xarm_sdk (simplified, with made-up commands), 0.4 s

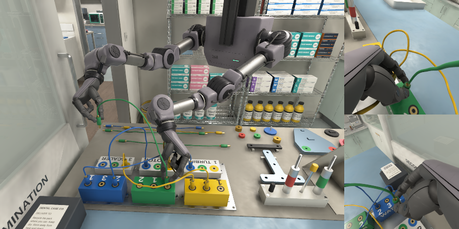R 800 -57 222, 1 71 -70, 98 -14 -13, 1, tips 14 35 124, 21 57 126, 5 45 63, -12 43 56, -28 40 51. L 740 200 95, 69 16 -71, 38 -91 17, 0, tips 13 -35 124, 21 -57 125, 5 -45 63, -12 -43 56, -28 -40 51. Base. Camera 1047 487 537, -65 -58 -48, -67 74 1
right.set_servo_cartesian([799.5, -56.9, 221.8, -169.7, -44.5, 74.6])
right.set_gripper_position(8)
right.move_thumb(13.6, 34.9, 124.4)
right.move_index(21.3, 56.7, 125.6)
right.move_middle(5.0, 45.0, 62.9)
right.move_ring(-11.8, 42.7, 55.8)
right.move_little(-27.7, 39.9, 51.0)
left.set_servo_cartesian([739.6, 200.4, 94.7, 166.7, -43.5, 32.1])
left.set_gripper_position(4)
left.move_thumb(12.9, -35.4, 124.3)
left.move_index(21.3, -56.8, 125.4)
left.move_middle(5.0, -44.9, 62.8)
left.move_ring(-11.8, -42.9, 55.8)
left.move_little(-27.7, -40.0, 50.7)
base.move(0.0, 0.0, 0.0)

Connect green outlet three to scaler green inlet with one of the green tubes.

right.set_servo_cartesian([799.4, -57.0, 221.8, -169.7, -44.5, 74.6])
right.set_gripper_position(1)
right.move_thumb(17.3, 45.2, 121.8)
right.move_index(20.2, 47.8, 122.3)
right.move_middle(5.0, 44.3, 63.6)
right.move_ring(-11.6, 42.2, 56.2)
left.set_servo_cartesian([739.6, 200.4, 91.5, 166.7, -43.4, 32.1])
left.set_gripper_position(3)
left.move_thumb(16.1, -47.3, 120.8)
left.move_index(20.3, -45.9, 121.4)
left.move_middle(5.0, -44.9, 63.4)
left.move_ring(-11.6, -42.7, 56.2)
left.move_little(-27.7, -40.0, 50.6)
